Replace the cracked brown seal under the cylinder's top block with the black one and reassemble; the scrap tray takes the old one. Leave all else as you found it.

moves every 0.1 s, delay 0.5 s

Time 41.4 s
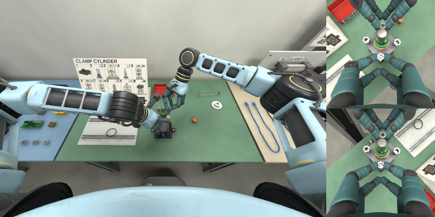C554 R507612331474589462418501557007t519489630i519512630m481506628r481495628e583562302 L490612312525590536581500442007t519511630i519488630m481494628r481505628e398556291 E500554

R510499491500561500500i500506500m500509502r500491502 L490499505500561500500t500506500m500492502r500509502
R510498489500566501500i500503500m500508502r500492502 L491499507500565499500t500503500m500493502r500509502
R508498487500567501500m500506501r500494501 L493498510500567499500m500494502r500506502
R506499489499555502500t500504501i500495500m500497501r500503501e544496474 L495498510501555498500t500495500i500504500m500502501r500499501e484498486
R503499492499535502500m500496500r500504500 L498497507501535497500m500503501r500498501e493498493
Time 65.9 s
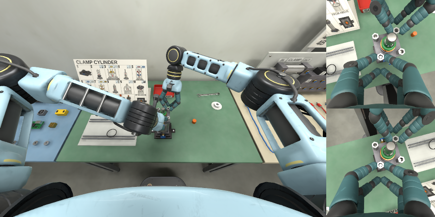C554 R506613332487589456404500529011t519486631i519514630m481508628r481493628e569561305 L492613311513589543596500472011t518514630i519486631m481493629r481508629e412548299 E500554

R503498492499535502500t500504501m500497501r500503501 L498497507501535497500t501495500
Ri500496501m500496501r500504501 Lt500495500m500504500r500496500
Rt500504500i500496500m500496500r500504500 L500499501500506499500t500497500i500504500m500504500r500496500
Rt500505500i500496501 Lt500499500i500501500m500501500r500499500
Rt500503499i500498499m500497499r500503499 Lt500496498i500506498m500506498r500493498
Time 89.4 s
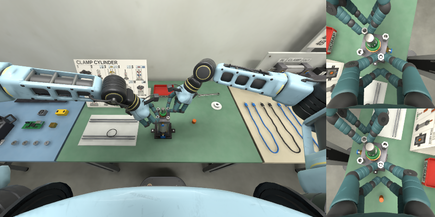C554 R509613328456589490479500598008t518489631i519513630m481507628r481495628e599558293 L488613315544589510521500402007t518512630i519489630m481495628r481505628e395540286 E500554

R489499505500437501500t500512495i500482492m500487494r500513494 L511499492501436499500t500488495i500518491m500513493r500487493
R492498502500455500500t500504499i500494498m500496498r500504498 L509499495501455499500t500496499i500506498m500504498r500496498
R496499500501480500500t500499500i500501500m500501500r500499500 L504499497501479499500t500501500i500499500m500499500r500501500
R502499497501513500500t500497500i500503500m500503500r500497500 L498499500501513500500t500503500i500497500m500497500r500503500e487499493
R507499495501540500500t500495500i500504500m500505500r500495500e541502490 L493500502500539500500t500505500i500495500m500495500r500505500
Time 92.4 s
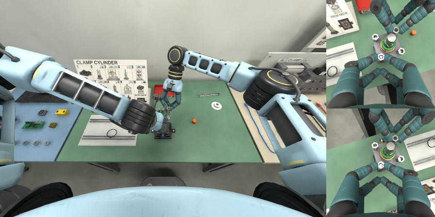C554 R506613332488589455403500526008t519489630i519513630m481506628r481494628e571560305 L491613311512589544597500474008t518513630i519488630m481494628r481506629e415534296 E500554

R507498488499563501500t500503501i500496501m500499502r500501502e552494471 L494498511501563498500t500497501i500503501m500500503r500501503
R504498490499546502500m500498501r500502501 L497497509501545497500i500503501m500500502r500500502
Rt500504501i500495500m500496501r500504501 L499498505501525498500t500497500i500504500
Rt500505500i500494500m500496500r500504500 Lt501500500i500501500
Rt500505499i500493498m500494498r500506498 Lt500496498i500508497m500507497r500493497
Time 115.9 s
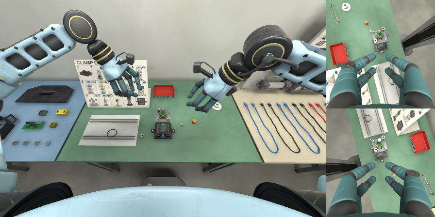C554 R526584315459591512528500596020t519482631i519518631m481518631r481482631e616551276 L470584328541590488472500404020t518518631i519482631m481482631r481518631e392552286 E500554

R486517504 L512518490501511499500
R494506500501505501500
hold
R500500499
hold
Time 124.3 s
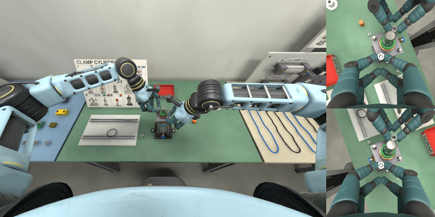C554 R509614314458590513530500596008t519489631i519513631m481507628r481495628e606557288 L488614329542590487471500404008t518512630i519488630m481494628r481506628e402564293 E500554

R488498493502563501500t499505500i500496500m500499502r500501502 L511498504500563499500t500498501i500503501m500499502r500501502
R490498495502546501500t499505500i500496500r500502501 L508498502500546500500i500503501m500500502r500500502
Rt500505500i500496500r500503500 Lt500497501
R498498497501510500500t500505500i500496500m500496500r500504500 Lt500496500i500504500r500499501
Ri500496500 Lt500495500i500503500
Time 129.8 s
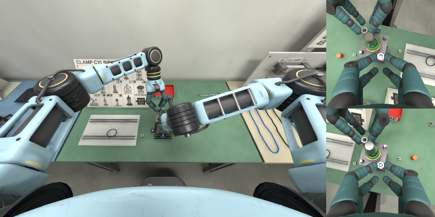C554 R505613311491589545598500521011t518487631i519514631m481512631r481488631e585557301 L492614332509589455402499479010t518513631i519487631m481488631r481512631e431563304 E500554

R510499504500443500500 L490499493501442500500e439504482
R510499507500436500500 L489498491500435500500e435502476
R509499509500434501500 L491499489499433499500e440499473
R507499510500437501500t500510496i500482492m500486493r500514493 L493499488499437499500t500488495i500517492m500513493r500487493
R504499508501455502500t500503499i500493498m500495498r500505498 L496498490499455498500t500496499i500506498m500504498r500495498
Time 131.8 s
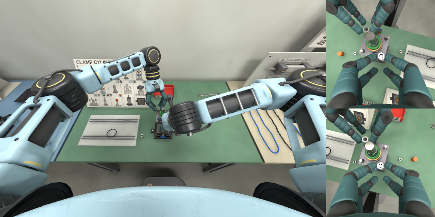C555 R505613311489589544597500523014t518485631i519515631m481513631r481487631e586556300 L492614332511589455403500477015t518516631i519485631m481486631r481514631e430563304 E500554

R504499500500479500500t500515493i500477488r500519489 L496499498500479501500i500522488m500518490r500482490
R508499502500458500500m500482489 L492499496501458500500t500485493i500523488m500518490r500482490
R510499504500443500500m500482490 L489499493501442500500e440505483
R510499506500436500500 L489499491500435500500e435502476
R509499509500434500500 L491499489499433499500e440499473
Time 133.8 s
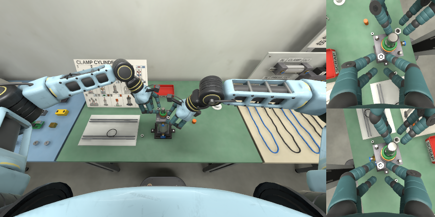C554 R509613314456589510522500598023t519480630i519519631m481518630r481482630e606554287 L488614328544589489478499403019t518518630i519482631m481484630r481516630e400563292 E500554

R489498494502556501500t500505500i500496501m500496501r500504501 L510499503500555500500t500495500i500504500m500505500r500496500
R493497496502535500500e463502520 L506498501500535500500
R496498497501517500500t500505500i500495500m500496500r500505500e480498509 Lt500494500i500504500m500505500r500496500
Rt500505500i500494500m500494500r500506500 L501499498t500495500i500504500m500505500r500496500
Rt500504499i500493498m500493498r500507498 Lt500499500i500504500r500496500
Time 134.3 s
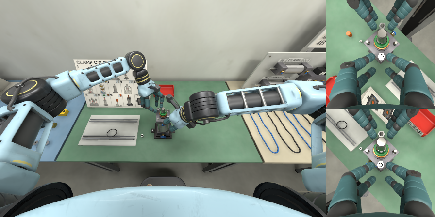C554 R508614312472590533576500565023t519480631i519519631m481519631r481481631e599554293 L490614331529589465424500435022t519519631i519481631m481481631r481519631e415564300 E500554

Rt500503500i500499500m500497500r500503500 Lt500497499i500502500m500502499r500498500
Rt500506497i500490495m500492496r500508496 Lt500492496i500509496m500509495r500491496
Rt500511495i500481492m500485493r500515493 Lt500486493i500517491m500517491r500483491
Rt500513494i500479490m500484492r500516492 L500499499t500483492i500522489m500520489r500480489
Rt500511495i500480491m500488494r500512494 Li500521489
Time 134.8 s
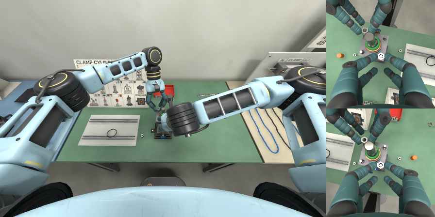C554 R505613311491589545598500521012t519486631i519514631m481514631r481486631e584555301 L492614332509589455402500479012t519514632i519485631m481486631r481515631e431563304 E500554

R503499499500488500500t500512495m500488494r500512494 L498499498500488500500i500521489m500516492r500484492
R507500501500468500500 L494499497500468500500t500483492
R510500503500449500500t500511495 L491499495500449500500
R511499505500438500500i500481491m500489494r500511494 L490499492500438500500e438503480
R510499508500434500500 L490499490500434500500e436498474
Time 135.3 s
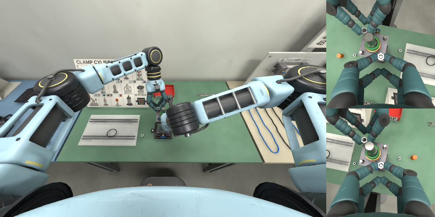C554 R505613311491589544598500520007t519489630i519513631m481506628r481494628e584555301 L492614332509589455402500480007t519512630i519488630m481495627r481506628e431563304 E500554

R508499510500433501500 L492499488500432500500e441495471
R506499509500445502500t500505498i500490496m500494497r500506497 L495498489499444499500t500491497i500511496m500508496r500492496
R503499506t500499500i500499500m500500501r500500501 Lt499500500i500501500m500500499r500500499
R501499501501497501500t500497500i500502500m500502500r500498500 L500499498499496499500t500502500i500498500m500498500r500502500
R498499494501527500500t500496500i500504500m500504500r500496500 L503499504499527500500t500504500i500496500m500496500r500504500
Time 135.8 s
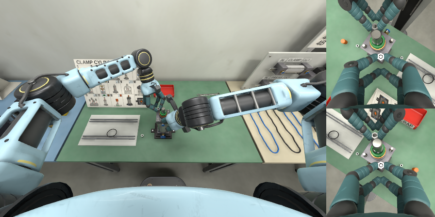C554 R507614312473590535578499562007t519489630i519513631m481506628r481494628e598554294 L490614331527590465421500439007t519512630i519489630m481496628r481506628e417564301 E500554

R495500490501549499500t500494500i500506500m500508500r500492500 L505500508499549500500t500506500i500494500m500492501r500506501
R493499489501561500500m500509502r500491502 L508500509499561499500t500506500m500490502r500508502
R490499490501565501500i500503500m500508502r500492502 L510500508499565499500t500503500m500491502r500507502
R488498492502566501500i500501500r500494502e443502537 L511499505499566499500m500493502r500506502e570495523
R489498494502555501500t500504501i500495500m500497501r500503501 L510499502500555500500t500495500i500503500m500502501r500498501
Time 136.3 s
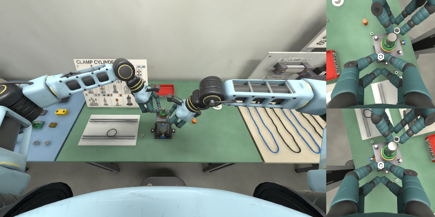C554 R509613314456589511526500597011t519487630i519514631m481507629r481493629e606553287 L488614329543589488474500403010t518514631i519487630m481494628r481508628e401563293 E500554

R492498496502535501500t500504501 L506498500500535500500i500504501m500503501
Rt500504500i500495500r500505500 Lt500495500
Rt500505500i500495500m500496500r500504500 Lt500495500i500504500m500504500r500496500
Rt500505499i500494498m500494498r500506498 Lt500499500i500502500m500501500r500499500
Rt500510496i500485494m500486494r500514494 Lt500496498i500508497m500507497r500493497
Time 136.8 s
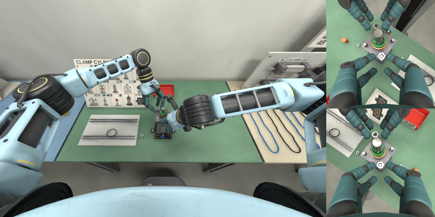C554 R507614311478590538587500550022t519481631i519520631m481517631r481483631e594554296 L491614332522589460413500451022t519520631i519481630m481483630r481517630e421564302 E500554

Rt500514493i500477489m500479489r500521489 Lt500490495i500516493m500515493r500485493
Rt500512494i500480490m500484492r500516492 Lt500484493i500524488m500523488r500477488
R502499499500489499500t500512495 L498499498501488500500t500485493m500518490r500482490
R506499501500469499500t500511495i500481491m500487493r500513493 L494499497501468500500t500485493i500523488m500517491r500483491
R510499503500450500500 L491499495501449500500e448504487
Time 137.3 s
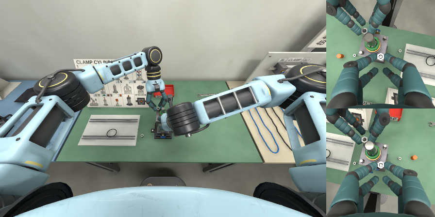C554 R505613311490589545598500521010t519487631i519514631m481511631r481489631e585554301 L492614332509589455402500480011t519514631i519486631m481487631r481513631e431562304 E500554

R511499506500438500500 L489499492500438500500e438502480
R510499508500434501500 L490499490499434500500
R508499510500433501500i500480491 L492499488499433499500
R505498509500445502500t500506498i500490496m500493497r500507497 L494499489499444499500t500492497i500511495m500509496r500491496
R503498506t500499500i500499500m500499500r500499500 L497499492t500499500i500499500m500500499r500500499
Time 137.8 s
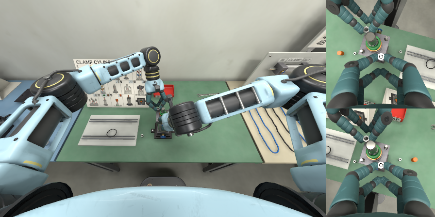C554 R506613311486589543595499533007t519489630i519513631m481506629r481495629e588554299 L491614332514589457405500468007t519512630i519489630m481495628r481505628e427563304 E500554

R500499501501497501500t500498500i500502500m500502500r500498500 L500499498499496499500t500502500i500498500m500498500r500502500
R498500494501527500500t500496500i500504500m500504500r500496500 L503500504499527500500t500504500i500496500m500496500r500504500
R495500490500549500500t500494500i500506500m500509501r500492501 L505500508499549500500t500506500i500495500m500493501r500508501
R493499489500560500500t500494500i500506499m500510501r500491501e472497523 L508500509499561500500t500506500i500495500m500491502r500509502e555501527
R490499490501565501500i500503500r500492502e456498533 L510499507499565499500t500503500m500492502r500508502e564496527
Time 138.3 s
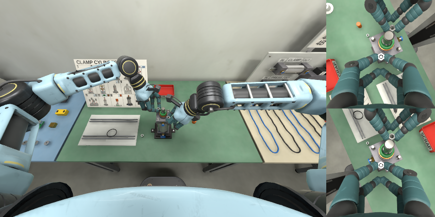C554 R509613314459590515534500594008t519489630i519513631m481506629r481494629e605553288 L488614329541590485465500406007t518512630i519489630m481494628r481505628e403563294 E500554

R488498492502566501500t500499501m500505501r500495501 L511499505499566499500m500494502r500506502e569492523
R489498494502555501500t500503501i500496500m500497501r500503501 L510498503500555499500t500491500i500504500m500502501r500498501e560494516
R493498496502535500500i500495500m500497501 L507499500500535500500t500491501i500504501
Rt500505500i500495500m500496500 L503499499t500496500m500504500r500496500
R498499497501506500500t500506500i500495500m500496500r500504500 Lt500502500i500504500m500504500r500496500
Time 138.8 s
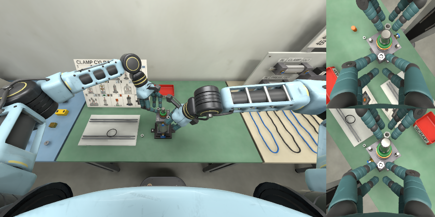C554 R508614312466590527563500578020t519482630i519519631m481514630r481487630e602553291 L489614331534589471437499422020t518519630i519483631m481487629r481513629e410564298 E500554

Ri500495500 Lt500497499i500503499m500503499r500497499
Rt500504498i500494498m500494498r500507497 Lt500491497i500510496m500510496r500490496
R500500499t500509495i500485493m500486493r500515493 Lt500485494i500518491m500518491r500482491
Rt500513493i500479489m500481490r500520489 Lt500483492i500523488m500521489r500479489
R503500500500488500500r500516492 L498499498501489500500m500516491r500484491
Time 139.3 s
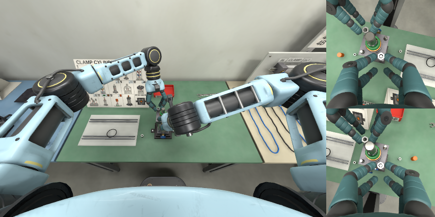C555 R506613311490589544597500522015t519484631i519516631m481514631r481486631e585553301 L492614332510589455402500478013t518514631i519485631m481486631r481514631e431563304 E500554

R507499501500468499500t500513494i500477488m500483491r500517491 L494499497501468500500t500483492m500516491r500484491
R510499503500449499500t499514494 L491499494501449500500e447503487
R510499506500438500500i500477488m500482490r500517490 L490499492500438500500
R510499508500434501500 L490499490499434500500
R508499510500434501500 L492499488499432499500
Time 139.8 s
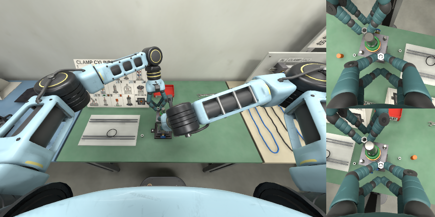C554 R505613311491589545598500521007t519489630i519513630m481506628r481495628e584553301 L492614332509589455402499479007t518512630i519488630m481495628r481506628e431562304 E500554

R506499509500445502500t500507498i500487495m500491496r500509496 L495499489499444499500t500491497i500512495m500508496r500492496
R503499506t501500500i500499500m500501500r500501500 L497499492499465499500t500499500i500499500m500499500r500499500
R500499501501496501500t500498500i500502500m500502500r500498500 L500499498499496499500t500502500i500498500m500498500r500502500
R498500494501527500500t500496500i500504500m500504500r500496500 L503499504499527500500t500504500i500496500m500496500r500504500
R495500490501549499500t500494500i500506500m500507501r500491501 L505500508499549500500t500506500i500495500m500493501r500508501e540501523
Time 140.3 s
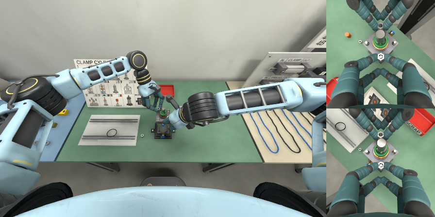C554 R508614312467590529565499576007t518490630i519513630m481506628r481496628e601552291 L489614331533590471434500425007t518512630i519489630m481495628r481505628e411563299 E500554

R493500489501561500500t500494500i500506500m500508501r500490501 L508500509499561499500t500506500m500491502r500509502e554499527
R490498490501565501500i500503500m500507501r500491501 L510499508499565499500t500503500m500492502r500508502
R488498492502566501500m500505501r500494501e442500537 L511499506500566499500m500494502r500506502
R489498494502555501500t500503500i500496500m500498501r500502501 L510499503500555500500t500496500i500504500m500502501r500498501
R493498496502535500500t500503501m500498501r500502501 L507499500500535500500m500503501r500497501
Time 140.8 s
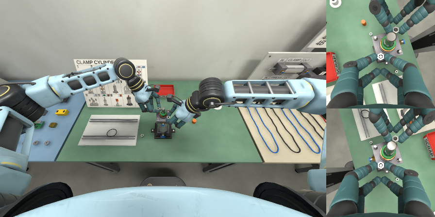C554 R509613314458589515534500594012t519487630i519515631m481509629r481493629e606552288 L488614329542590485466500406012t518514631i519486630m481492628r481508628e403564294 E500554

Rt500503501i500496500m500497501r500503501 Lt500496500m500504500r500496500
Rt500504500i500496500m500496500r500504500 Lt500496500i500504500m500504500r500496500
Rt500505500i500496500m500496500r500504500 Lt500496500i500504500
Ri500496500 Lt500499499i500501499m500502499r500498499
Rt500504499i500494498m500494498r500506498 Lt500495497i500509496m500509496r500491496
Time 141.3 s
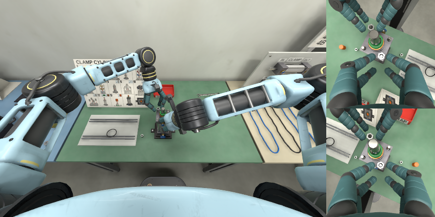C555 R506613311484590542594500535022t519481630i519519631m481517630r481483630e589552299 L491614332516589457406500466020t518519631i519482631m481483631r481517631e426563303 E500554

Rt500509495i500485493m500486493r500514493 Lt500489495i500518492m500518491r500482491
Rt500514493i500478489m500479489r500521489 Lt500485493i500522488m500521488r500479488
Rt500513494i500480490m500485492r500516492 Li500521489m500517490r500483490
R502499500500489500500t500514494i500478489m500484491r500516491 L497499498501488500500t500485493i500521489
R506499501500469500500t500514493m500483490r500517490 L493499497501468500500t500485494m500517491r500483491e467501494
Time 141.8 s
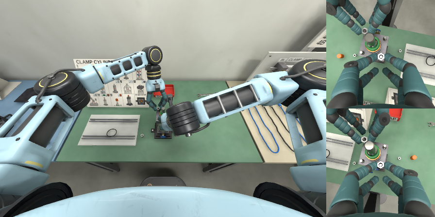C554 R505613311491589545598499521011t519487631i519514631m481512631r481488631e584552301 L492613332509589455402500480011t518514631i519487631m481488631r481512631e431562305 E500554

R509499503500450500500i500478488 L490499495500449500500e446501486
R510499505500438500500 L489499492500438500500
R510499508500434501500 L490499490499434500500
R508499510500433501500 L492499488499433500500
R505498509500445502500t500507498i500488495m500491496r500509496 L494499489499445499500t500492497i500511495m500509495r500491495
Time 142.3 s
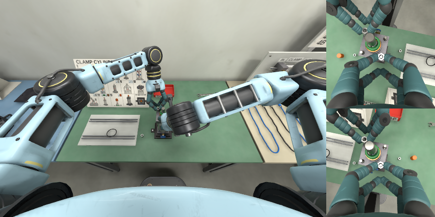C554 R506613311490589544597499524007t519489630i519512630m481506628r481495628e585552301 L492613332510589456403500477007t518513630i519489630m481495628r481505628e430562304 E500554

R503498506501466502500t500499500i500500501m500499500r500499500 L497499492499466498500t500499500i500499500m500500499r500500499
R500499500501496501500t500498500i500502500m500502500r500498500 L500499498499496499500t500502500i500498500m500498500r500502500
R498500494501527500500t500496500i500504500m500504500r500496500 L502500504499527500500t500504500i500496500m500496500r500504500
R495500490500549499500t500495500i500505500m500508501r500492501 L505500508499549500500t500504500m500496500r500504500e542501524
R493499489501561500500t500495501i500506500m500509502r500491502 L508500508499561499500e554499527
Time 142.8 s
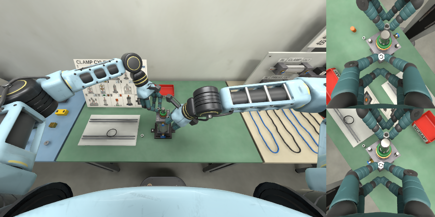C554 R508613313464590525557500582007t519489629i519512630m481506628r481495628e604551289 L489614330536590474442500419007t518513630i519490629m481495628r481505628e406563296 E500554

R490498490501565501500i500503501m500508502r500492502 L510499507500565499500i500497500m500494501r500506501
R488498492502566501500i500501500m500506501r500494501e443500537 L511499505500566499500i500497501m500493502r500507502
R489498494502555501500t500504500i500496500m500497501r500503501e445501531 L510499503500555500500t500497501i500502501m500499503r500501503
R492498496502535500500i500495500m500496500r500504500 L507499501500535500500m500501502r500499502
R496499497502517500500t500504500i500495500m500496500r500504500 L503499499t500496501
